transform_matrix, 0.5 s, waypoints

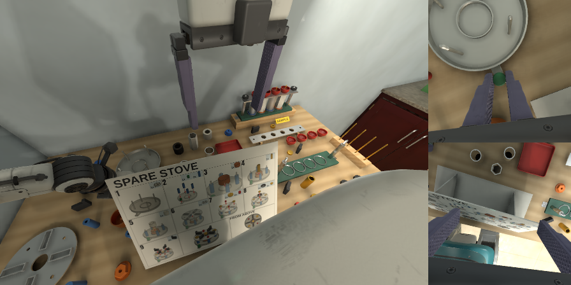R 341 -149 1198, 0 0 -100, 0 -100 0, 128. L 468 146 858, 29 -11 -95, -37 -93 -1, 20. Base. Head -24 49. Camera 141 -32 1369, 60 -27 -75, -41 -91 0
right matrix: 1.000 0.000 0.001 0.341 0.000 -1.000 0.002 -0.149 0.001 -0.002 -1.000 1.198; gripper: 0.128
left matrix: 0.882 -0.373 0.288 0.468 -0.357 -0.928 -0.110 0.146 0.308 -0.006 -0.951 0.858; gripper: 0.020
base: 0.000 0.000 0.000
head: -0.418 0.849

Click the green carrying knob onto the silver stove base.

right matrix: 1.000 0.000 0.000 0.342 0.000 -1.000 0.002 -0.149 0.000 -0.002 -1.000 1.198
left matrix: 0.882 -0.373 0.288 0.469 -0.356 -0.928 -0.110 0.146 0.308 -0.005 -0.951 0.841; gripper: 0.000
